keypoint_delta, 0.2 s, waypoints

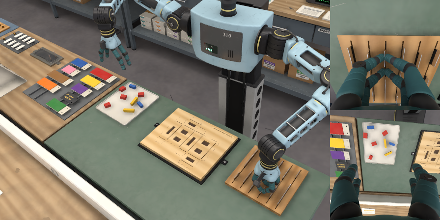R -307 829 1236, 0 100 0, 81 0 -58, 112, tips 19 -66 131, 19 66 131, -19 66 131, -19 -66 131. L 258 1093 724, 0 100 0, -76 0 65, 0, tips 19 5 130, 19 -6 131, -19 -4 130, -19 5 130. Base. Camera 1124, -7 68 73, 99 10 0

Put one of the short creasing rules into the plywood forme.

R500500500501500500501500500 L500493500t500478486i500535475m500531477r500470478
